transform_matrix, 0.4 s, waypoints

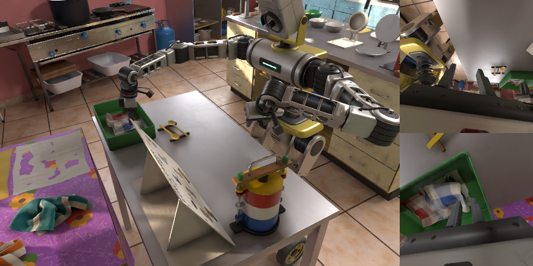R 604 -298 99, 9 -6 -99, 30 95 -3, 21. L 304 156 210, -25 -53 -81, 90 -43 0, 48. Base. Camera 920 800 757, -43 -71 -56, -84 53 -4
right matrix: -0.950 0.298 0.091 0.604 0.293 0.954 -0.063 -0.298 -0.105 -0.033 -0.994 0.099; gripper: 0.021
left matrix: 0.352 0.902 -0.250 0.304 0.732 -0.432 -0.527 0.156 -0.584 0.002 -0.812 0.210; gripper: 0.048
base: 0.000 0.000 0.000

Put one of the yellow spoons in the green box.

right matrix: -0.838 0.545 0.038 0.577 0.545 0.838 -0.020 -0.291 -0.043 0.004 -0.999 0.133
left matrix: 0.352 0.902 -0.250 0.304 0.732 -0.432 -0.528 0.157 -0.584 0.003 -0.812 0.211
